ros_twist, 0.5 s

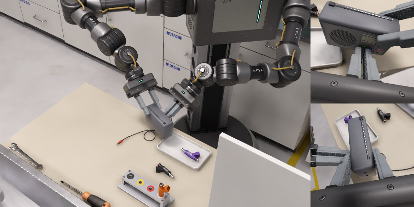R 444 -396 96, 73 36 -59, 44 -90 0, 40. L 451 -349 60, 36 -75 -56, -90 -44 1, 6. Camera 1508 -554 1103, -73 11 -67, 15 99 0

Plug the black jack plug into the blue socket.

right_twist: {linear: {x: 0.002, y: -0.005, z: 0.000}, angular: {x: -0.05, y: -0.03, z: -0.05}}
right_gripper: {position: 0.030}
left_twist: {linear: {x: -0.013, y: 0.025, z: 0.000}, angular: {x: 0.01, y: 0.00, z: 0.00}}
left_gripper: {position: 0.000}
